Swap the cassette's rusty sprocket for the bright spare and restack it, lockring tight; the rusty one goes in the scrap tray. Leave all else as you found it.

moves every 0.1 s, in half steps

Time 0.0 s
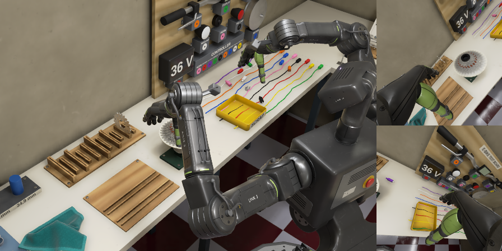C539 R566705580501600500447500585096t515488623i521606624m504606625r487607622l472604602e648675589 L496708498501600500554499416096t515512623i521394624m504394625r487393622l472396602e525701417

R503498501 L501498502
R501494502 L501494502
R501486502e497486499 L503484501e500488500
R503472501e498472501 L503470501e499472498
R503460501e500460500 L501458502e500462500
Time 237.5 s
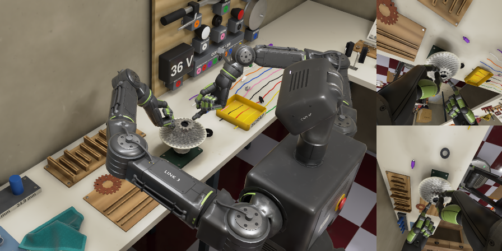C539 R515714541413520455524597498000t533578595i529610622m505541564r490537559l478537554e626686559 L504717534589521541514403520000t532422594i529388621m505460564r490463559l478462555e474681443

L504498498i500501500
L500494496i500502500
L497490495i500503501
R501498497500496500500 L497490495502496499500i499503501
R499498498500492500500 L498494492500490500500i500501500
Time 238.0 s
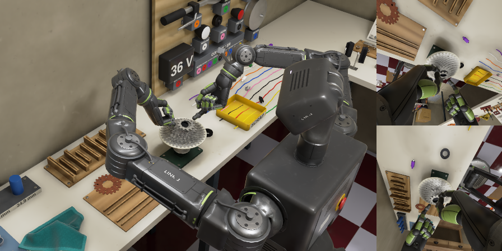C539 R516714541414520453524597498000t533578595i529610622m505541564r490537559l478537554e626686559 L503715534588521543513403520000t532422594i529391622m505460564r490463559l478462555e474680442

R496498502500484500500 L502496490500484500500
R496496505500478500500e479494504 L503496489502478499500i500499500
R495496507500474500500 L505496488502474499500
R495496507500470500500 L507496487500472500500
R494498505500470500500 L507496487500472500500
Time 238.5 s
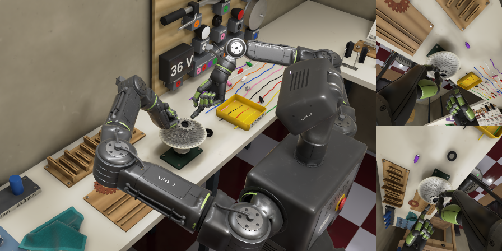C539 R515714543427520434524597504000t533578595i529610622m505541564r490537559l478537554e620685560 L504715532576521562508403522000t532422594i529390621m505460564r490463559l478462555e469677433

R494498505500474500500 L507496487500472500500
R496498505500478500500 L506496490500476500500
R496498502500482500500 L504496491500484500500
R498498501500490500500 L503498494500490500500
hold
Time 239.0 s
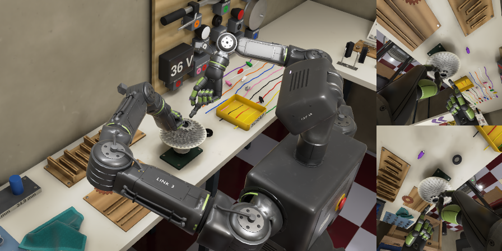C539 R514714544439520424523597507000t533578595i529610622m505541564r490537559l478537554e613686561 L505715531565521573504403524000t532422594i529390621m505460564r490463559l478462555e467673426

R501496497
hold
hold
R500498496501502502500 L499496498500504500500
R502498495500508500500 L497498499500510500500
R505498493502516499500 L496498502500516500500
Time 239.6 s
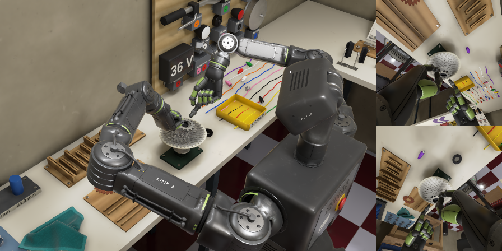C539 R514714544437520425523597506000t533578595i529610622m505541564r490537559l478537554e614686561 L505715532567521571505403524000t532422594i529390621m505460564r490463559l478462555e467674427

R506498490502522499500 L496498505500522500500
R507498487500526500500 L496498505500526500500
R507498487500528500500 L494500505500528500500
R505498488500528500500 L494500505500528500500
R505498488500528500500 L496500505500526500500
